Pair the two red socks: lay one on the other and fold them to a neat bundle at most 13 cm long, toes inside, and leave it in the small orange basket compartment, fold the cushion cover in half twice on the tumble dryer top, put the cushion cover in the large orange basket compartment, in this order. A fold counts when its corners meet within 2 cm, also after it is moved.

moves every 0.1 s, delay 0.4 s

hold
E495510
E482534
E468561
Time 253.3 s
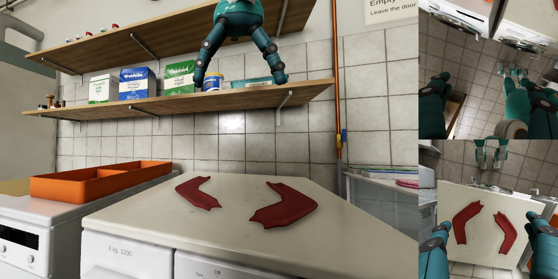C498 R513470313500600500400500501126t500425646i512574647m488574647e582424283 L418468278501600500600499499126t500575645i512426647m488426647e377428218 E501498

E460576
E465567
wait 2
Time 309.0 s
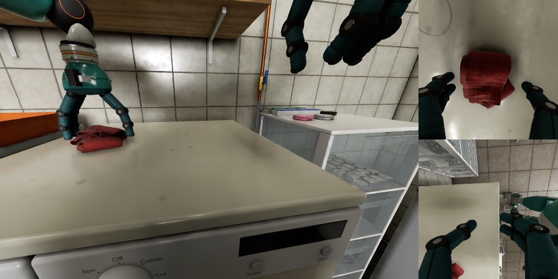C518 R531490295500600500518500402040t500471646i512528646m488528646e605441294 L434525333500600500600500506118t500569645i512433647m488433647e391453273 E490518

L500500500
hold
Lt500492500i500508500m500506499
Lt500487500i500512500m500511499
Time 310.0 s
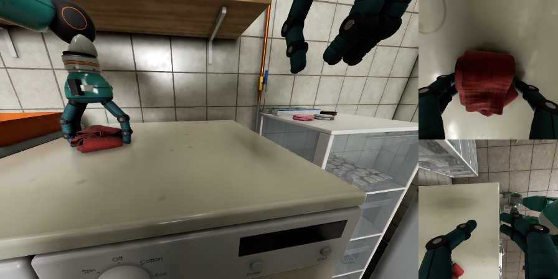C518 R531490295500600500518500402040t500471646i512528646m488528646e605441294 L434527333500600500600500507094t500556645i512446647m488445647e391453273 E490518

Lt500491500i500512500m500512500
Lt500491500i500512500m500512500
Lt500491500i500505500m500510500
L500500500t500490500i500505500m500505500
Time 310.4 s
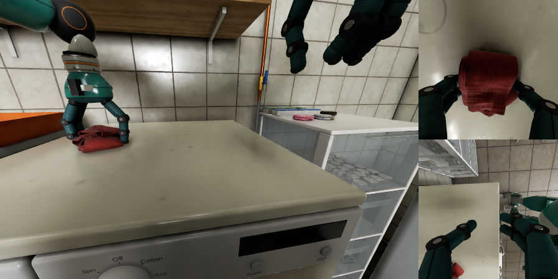C518 R531490295500600500518500402040t500471646i512528646m488528646e605441294 L434527333500600500600500507074t500550646i512460647m488459647e391453273 E490518

Lt500488500i500504500m500504500
Lt500488500m500503500
Lt500494499i500506499m500507499
Lt500486496i500515497m500516497
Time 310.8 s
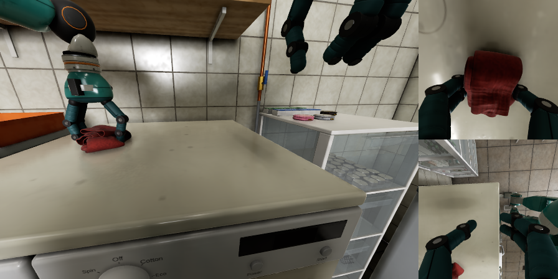C518 R531490295500600500518500402040t500471646i512528646m488528646e605441294 L434527333500600500600500507053t500540646i512469647m488470647e391453273 E490518

Lt500481494i500520495m500520495
Lt500486496i500514497m500514497
L500498500t500495499i500506499m500507499
L500495500t500501502i500501501m500502501
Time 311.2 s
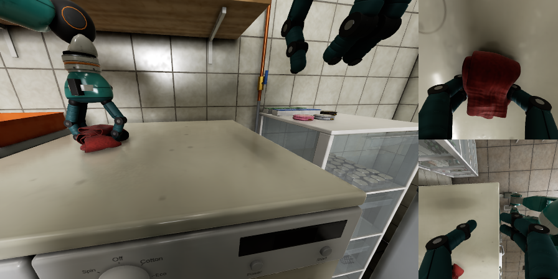C518 R531490295500600500518500402040t500471646i512528646m488528646e605441294 L434527333500600500600500507035t500528645i512476646m488477646e391453273 E490518

L500489500t500503502i500500501m500501501
L499483500t500503502i500499502m500500501
L495479497
L489478493500499500500t500502501m500499501e492486489
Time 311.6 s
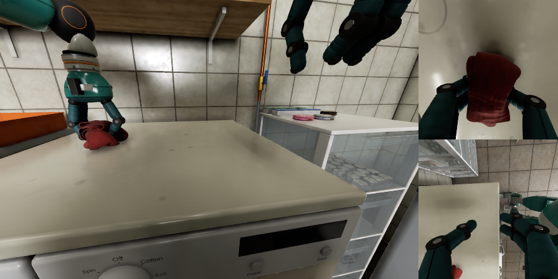C518 R531490295500600500518500402040t500471646i512528646m488528646e605441294 L434526333500600500600500507013t500518642i512488644m488488644e391453273 E490518

L482479489t500507501i500488501m500486501
L474480485500499500500t500508501i500487501m500485501
L481487489500499500500t500506501
L493496496i500494500
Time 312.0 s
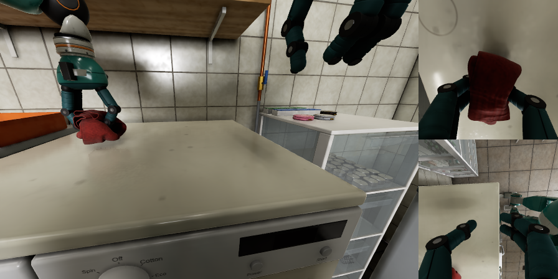C518 R531490295500600500518500402040t500471646i512528646m488528646e605441294 L432517332500600500600500507017t500521644i512486646m488488645e389448270 E490518

hold
hold
L500500500
hold
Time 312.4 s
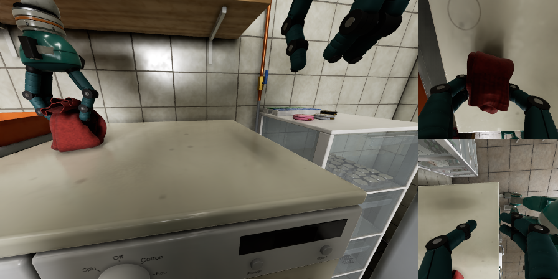C518 R531489295500600500518500402040t500471646i512528646m488528646e606441294 L424512328500600500600500508037t500528645i512474647m488474646e384446264 E490518

hold
hold
hold
hold
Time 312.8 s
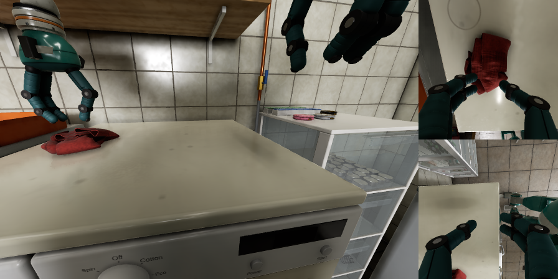C518 R531489295500600500518500402040t500471646i512528646m488528646e605441294 L424512328500600500600500509038t500528646i512473647m488473646e384446264 E490518

hold
Lt500501500i500499500m500499500
L500500500500498500500
L500501501500494500500
L501501502500490500500
L501501502499486500500
L501501502499483500500
L501501502499482500500
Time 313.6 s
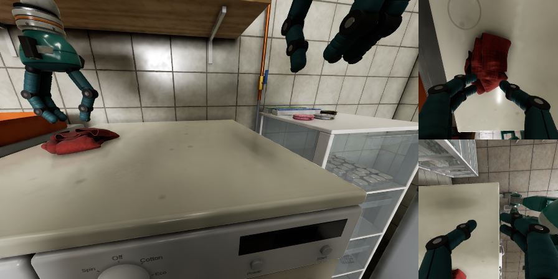C518 R531489295500600500518500402040t500471646i512528646m488528646e605441294 L424512328500600500599500511039t500529646i512472647m488472646e384446264 E490518

L501501502500483500500
L501501503500483501500
L502501503499482501500
L502502502499482500500
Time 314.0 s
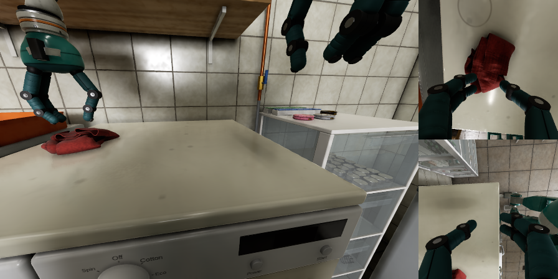C518 R531489295500600500518500402040t500471646i512528646m488528646e605441294 L425512329500600499594501533040t500529646i512472647m488472646e385446265 E490518

L501502502499482500500
L500502502499482500500
L501501502499483500500e504497503
L501501503499483500500
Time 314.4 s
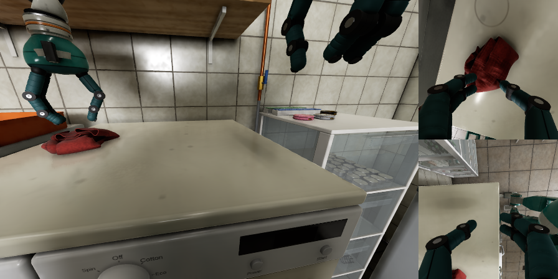C518 R531489295500600500518500402040t500471646i512528646m488528646e605441294 L425513330499600499582502557040t500529646i512472647m488472646e386446267 E490518

L501501503500482501500
L501501502500482501500
L502501502499483500500
L501501503499483500500
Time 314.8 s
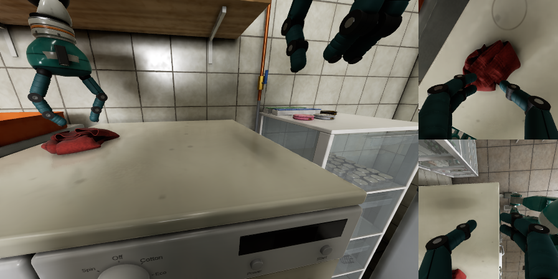C518 R531489295500600500518500402040t500471646i512528646m488528646e605440294 L426513331499600497564503577040t500529646i512472647m488472646e388445268 E490518

L501502503499482500500
L501501502499482500500
L501501502499483500500
L501501503500483501500
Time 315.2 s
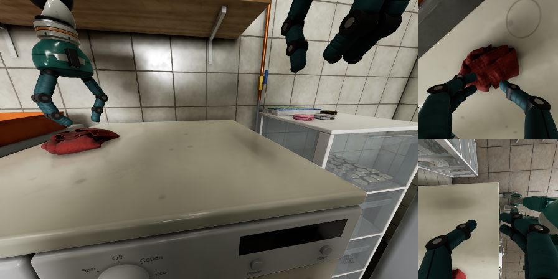C518 R531490295500600500518500402040t500471646i512528646m488528646e605441294 L426514332499600496541504591040t500529646i512472647m488472646e389445269 E490518

L501502503500482501500
L501502502499482500500e503497501
L501503502499484500500
L501504502500487500500
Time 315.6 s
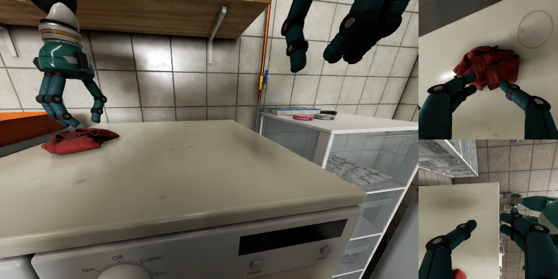C518 R531490295500600500518500402040t500471646i512528646m488528646e605441294 L427515333500600495515505599040t500529646i512472647m488472646e390445270 E490518

L501507501500491500500
L500511500500495500500
L500513501500498500500
L500513500
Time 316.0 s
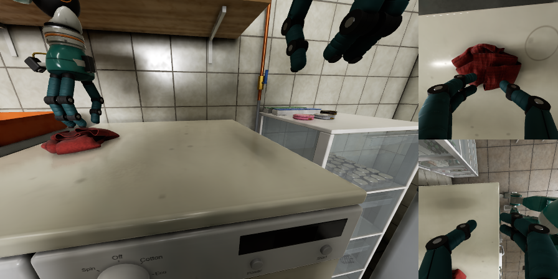C518 R531489295500600500518500402040t500471646i512528646m488528646e605440294 L427515334501600495489505599040t500529646i512472647m488472646e391445271 E490518

L500510500
L500506500
hold
hold
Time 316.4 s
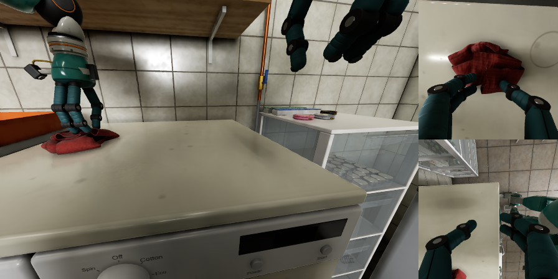C518 R531489295500600500518500402040t500471646i512528646m488528646e605440294 L427520334501600495482505598040t500529646i512472647m488472646e391447272 E490518

hold
L500500502t500495500i500505500m500505500
L500500503
L500500504t500495500i500505500
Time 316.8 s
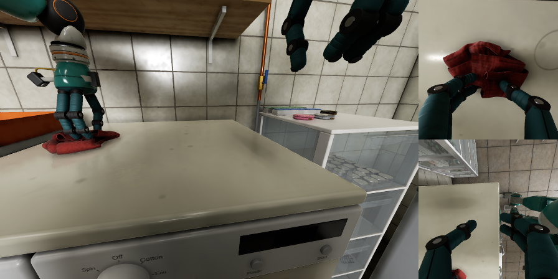C518 R531489295500600500518500402040t500471646i512528646m488528646e605440294 L427522334501600495483505598040t500529646i512472647m488472646e391448272 E490518

L499500504t500495500i500505500m500505500
L499500504t500495500i500505500m500505500
L499500504t500495500i500505500
L499500504t500495500i500505500m500505500
L500500504t500495500i500505500m500505500
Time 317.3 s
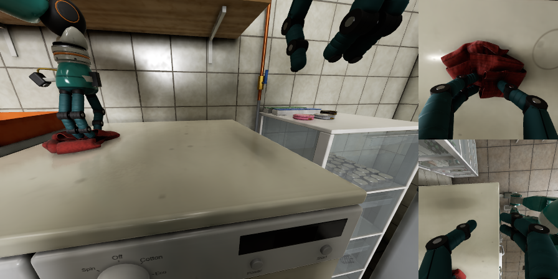C518 R531489295500600500518500402040t500471646i512528646m488528646e605440294 L427522335501600495483505598030t500524646i512477647m488477646e392448273 E490518

L500500504t500495500i500505500
L499500503t500495500i500505500m500505500
L499500503t500495500i500505500m500505500
L499500503t500495500i500506500m500505500
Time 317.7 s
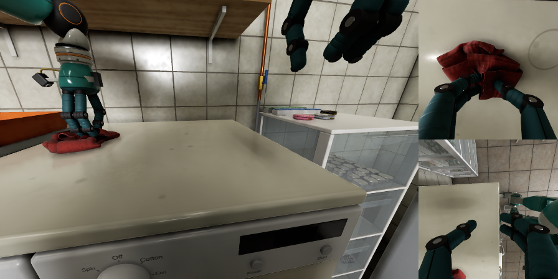C518 R531489295500600500518500402040t500471646i512528646m488528646e605440294 L427522337501600495483505598019t500518645i512482647m488482646e393449274 E490518

L500500502t500495500i500506500m500505500
L500500501t500495500i500506500m500505500
Lt500494500i500507499m500505500
Lt500494499i500507499m500506500
